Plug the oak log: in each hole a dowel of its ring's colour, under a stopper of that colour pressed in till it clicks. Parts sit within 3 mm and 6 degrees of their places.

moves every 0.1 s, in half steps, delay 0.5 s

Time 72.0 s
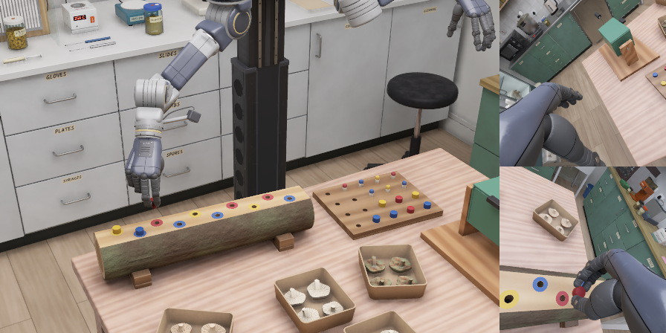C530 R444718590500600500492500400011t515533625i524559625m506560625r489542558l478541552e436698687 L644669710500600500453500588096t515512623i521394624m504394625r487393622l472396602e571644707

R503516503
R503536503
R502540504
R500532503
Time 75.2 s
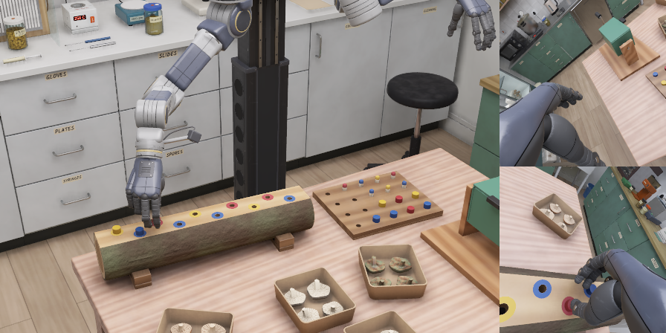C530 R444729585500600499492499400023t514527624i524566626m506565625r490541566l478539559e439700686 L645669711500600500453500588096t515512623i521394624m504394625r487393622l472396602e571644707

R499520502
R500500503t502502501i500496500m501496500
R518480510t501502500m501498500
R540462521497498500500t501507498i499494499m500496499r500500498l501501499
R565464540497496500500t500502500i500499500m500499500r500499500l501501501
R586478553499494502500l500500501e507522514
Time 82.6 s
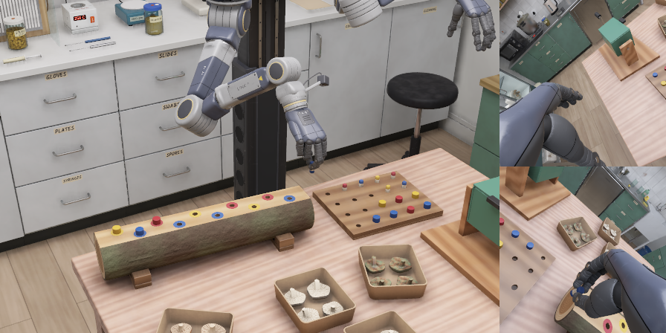C530 R531719629501600500545500411004t515538624i524557625m506557625r490542558l478541553e459710681 L644669710500600500453500588096t515512623i521394624m504394625r487393622l472396602e571644707

R406494453499522502500e477492509
R406496453500522500500e476490506
R408498453500520500500e478486505
R408498453499518502500e480484502
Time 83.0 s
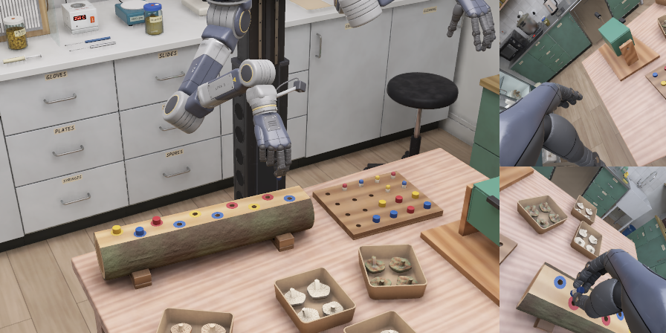C530 R510717618501600500527500404004t515538624i524557625m506557625r490542558l478541553e452709684 L644669710500600500453500588096t515512623i521394624m504394625r487393622l472396602e571644707

R407496452499516502500e480482499
R407498452499514502500e483480496
R412498456499510502500e484478494
R419498459500506500500e485478493
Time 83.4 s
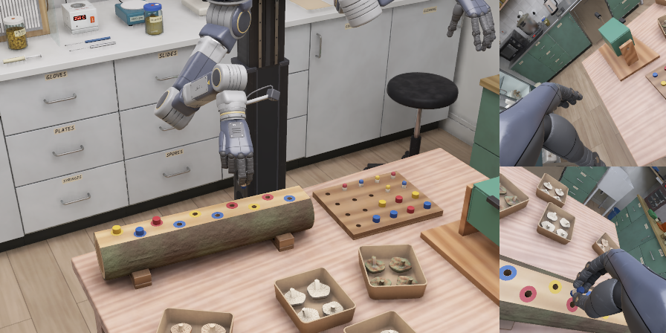C530 R489717607501600501511500401004t515538624i524557625m506557625r490542558l478541553e446707686 L644669710500600500453500588096t515512623i521394624m504394625r487393622l472396602e571644707

R434496467498504499500e489480491
R453496478t500506498m500496498
R474498488
R491500498
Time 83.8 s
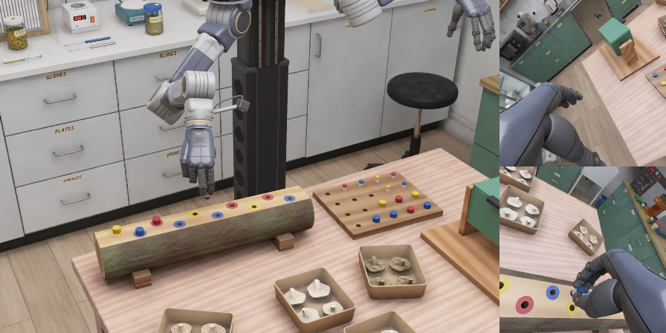C530 R469717596500600500501500400004t515538624i524557625m506557625r490542558l478541553e442702686 L644669710500600500453500588096t515512623i521394624m504394625r487393622l472396602e571644707

R500502503499500502500
hold
hold
hold
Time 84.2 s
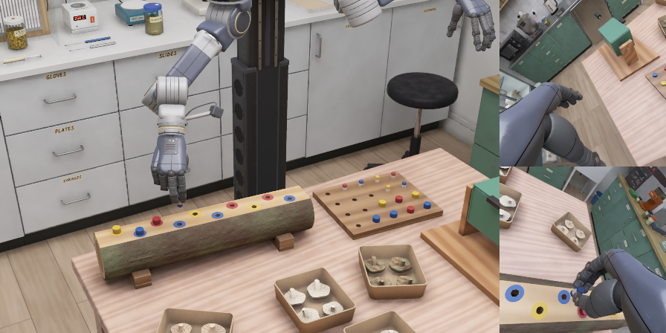C530 R457717590501600500499500400004t515538624i524557625m507557625r490542558l478541553e440699684 L644669710500600500453500588096t515512623i521394624m504394625r488393622l472396602e571644707

hold
hold
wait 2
R503498505
hold
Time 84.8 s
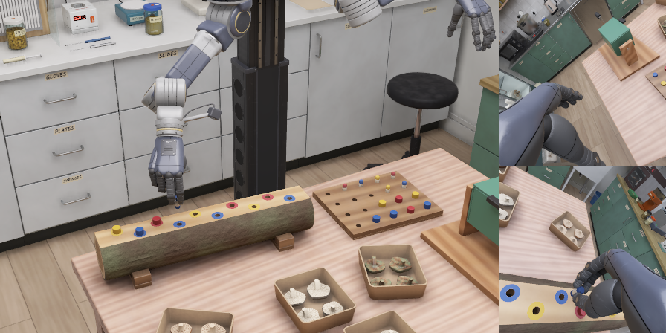C530 R457717590500600500499500400004t515538624i524557625m507557625r490542558l478541553e440699684 L644669710500600500453500588096t515512623i521394624m504394625r487393622l472396602e571644707

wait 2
R503516500
R501536498
R502540501
R502532501
R500526503
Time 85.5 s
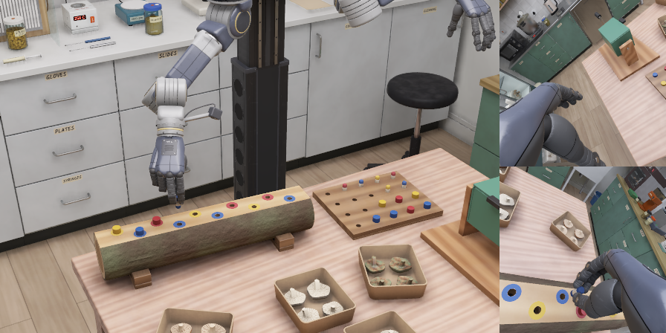C530 R457717590500600500499500400004t515538624i524557625m507557625r490542558l478541553e440700685 L644669710500600500453500588096t515512623i521394624m504394625r487393622l472396602e571644707

R502520504
R500514503
R500512503t499505499
hold
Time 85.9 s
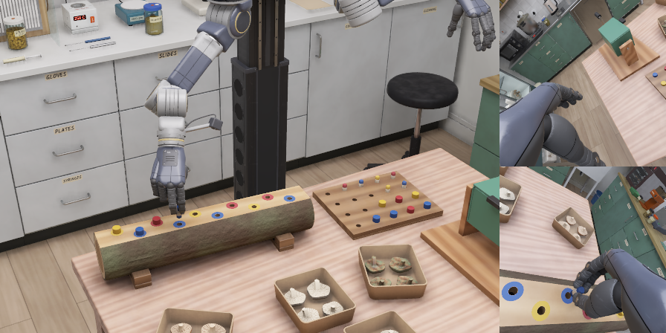C530 R457725589500600500499500400004t515538624i524557625m507557625r490542558l478541553e442703686 L644669710500600500453500588096t515512623i521394624m504394625r487393622l472396602e571644707

hold
hold
R500502503
R500508503t500505498m500497499
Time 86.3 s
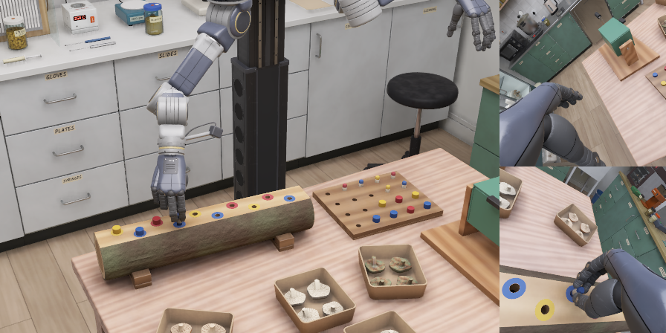C530 R457730589500600500499500400004t515537624i524556625m507557625r490542558l478541553e443705688 L644669710500600500453500588096t515512623i521394624m504394625r487393622l472396602e571644707

R502508504t500502500i500499500m500499500
R503504503t500499500i500501500m500501500
R502498501t500498500i500502500m500502500
R500490503t500497500i500504500m500503500
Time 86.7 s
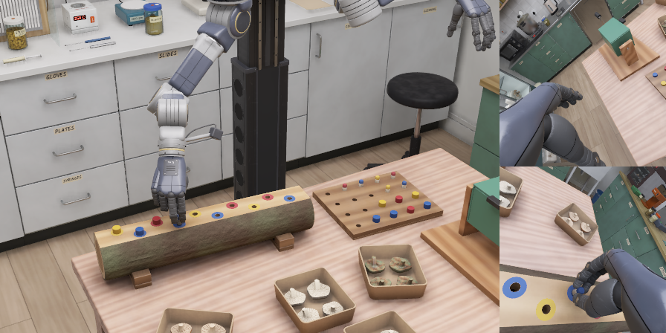C530 R457730589500600500499500400004t514537624i523556625m507557625r490542558l478541553e443705688 L644669710500600500453500588096t515512623i521394624m504394625r487393622l472396602e571644707

R505474504m500503500
R513460506t500496500i500503500m500503500r500499502l500500501e492482488
R544460517t500494500i500505500m500505500r500499505l501499504
R576468525500498500500i500505500l500500503
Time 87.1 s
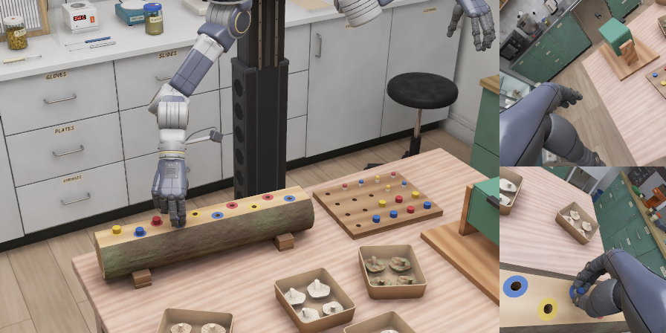C530 R457732589500600500499500400007t514536625i524557625m507558625r490542558l478541553e443706688 L644669710500600500453500588096t515512623i521394624m504394625r487393622l472396602e571644707

R597482531500492500500t501497500r500499505l500500503
R603494533500490500500e523510488
R606498533500486500500r500500502l500500502e523506488
R606498533500484500500r500500501e529504485
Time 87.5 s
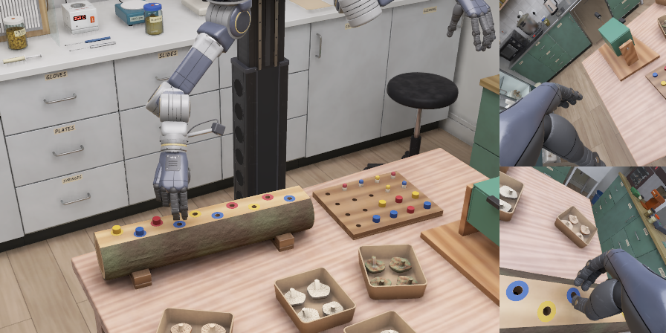C530 R462725590500600500499500400016t514531625i524562625m507563625r490541560l478540554e442704687 L644669710500600500453500588096t515512623i521394624m504394625r487393622l472396602e571644707

R605500535500482500500l501499502e530504484
R605500535501480498500r500500501
R606500533501478498500
R606502533500476500500
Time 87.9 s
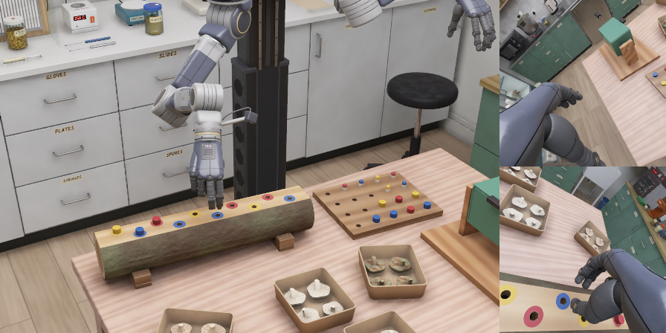C530 R484723597500600499507499400022t515528624i524566625m507565625r490540565l478540557e447706685 L644669710500600500453500588096t515512623i521394624m504394625r487393622l472396602e571644707

R605504535500476500500
R605504535500476500500e536492476
R606506533500476500500e538490474
R605508532500476500500e544492477
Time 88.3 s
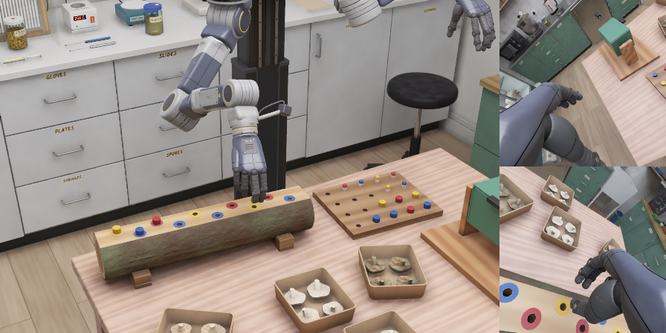C530 R508723604500600500522500402022t515528624i524566625m507565625r490540566l479539559e454707681 L644669710500600500453500588096t515512623i521394624m504394625r487393622l472396602e571644707

R603512533500478500500e548494481
R602514532498480499500e551494483
R602520532498480499500e554492483
R602524532500482500500
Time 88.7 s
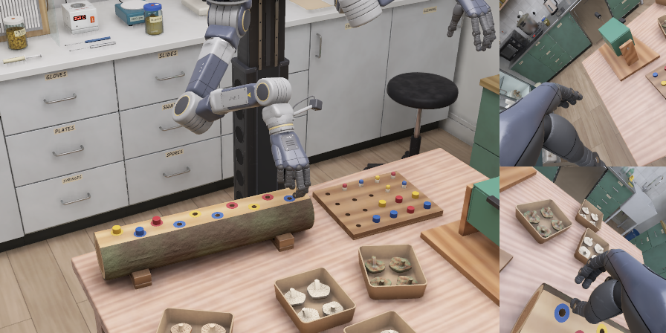C530 R531725611499600500539500408022t515528624i524566625m507565625r490540566l479539559e463706676 L644669710500600500453500588096t515512623i521394624m504394625r487393622l472396602e571644707

R597532531501486498500
R593542530500490497500
R577554527498492499500
R558560521
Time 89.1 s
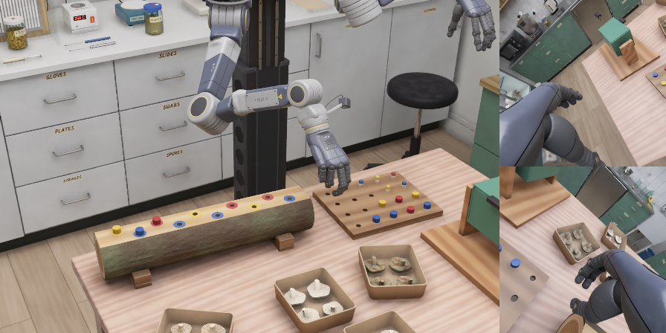C530 R554729617499600500554500416022t515528624i524566625m507565625r490540566l479539559e474705672 L644669710500600500453500588096t515512623i521394624m504394625r487393622l472396602e571644707

R532552512498498499500
R509540505e506506505
R499520502
hold
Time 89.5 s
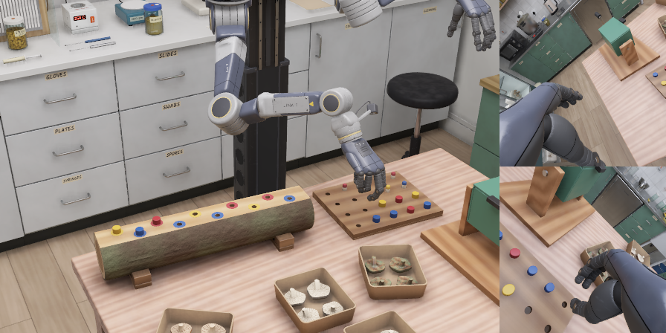C530 R575738623500600500561500421022t515528624i524566625m507565625r490540566l479539559e487705672 L645669710500600500453500588096t515512623i521394624m504394625r487393622l472396602e571644707

R499498502
hold
hold
hold
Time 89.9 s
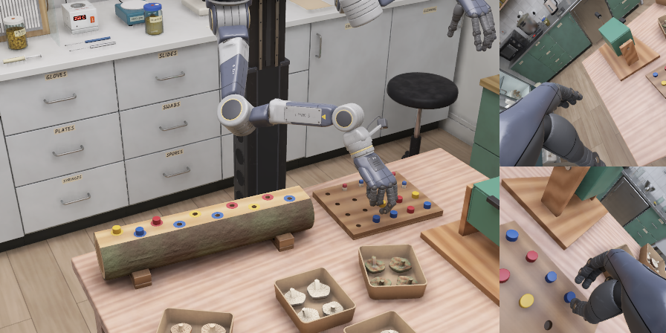C530 R579747625500600500562500422022t515528624i524566625m507565625r490540566l479539559e490707673 L645669710500600500453500588096t515512623i521394624m504394625r487393622l472396602e571644707

hold
R496500502
hold
R499498502
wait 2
R500516503
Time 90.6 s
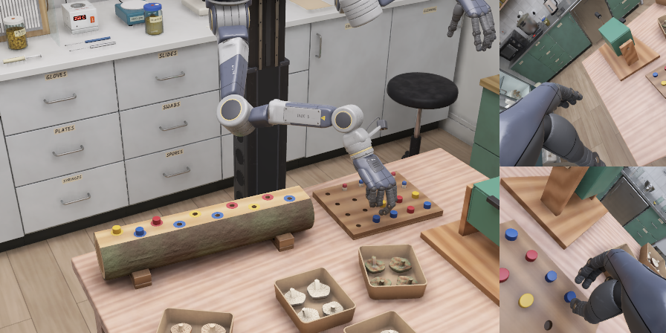C530 R579747625500600500562500422022t515528624i524566625m507565625r490540566l479539559e489707673 L645669710500600500453500588096t515512623i521394624m504394625r487393622l472396602e571644707

R499534504t500505500i500497500m500496500
R499536504i500496500m500495500
R499526502500500500500t500505500i500496500m500495500
R499512502t500505500i500496500m500495500
Rt500500499i500496500m499500500
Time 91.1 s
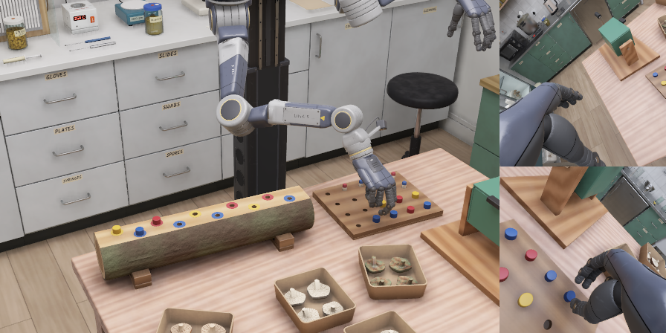C530 R579748624500600499562500422022t515528624i524566625m507565625r490540566l479539559e489707674 L645669710500600500453500588096t515512623i521394624m504394625r487393622l472396602e571644707

R499502502t500500499i500496500
Ri500495500
Rt500504499i500500499m500498499
R497498503t500508498i499499499m500496499r500500498l500500498
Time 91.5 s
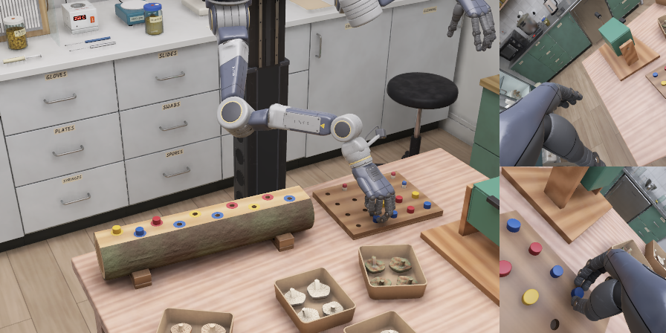C530 R579754625500600500562500422014t515532625i524561625m507561625r490540566l479539559e490709675 L645669710500600500453500588096t515512623i521394624m504394625r487393622l472396602e571644707

R497486503t500506499i499500499m500497499r500500497
R499470502r500500497l500500497
R497444500i500498499r500500497
R490422499r500500497l500501498
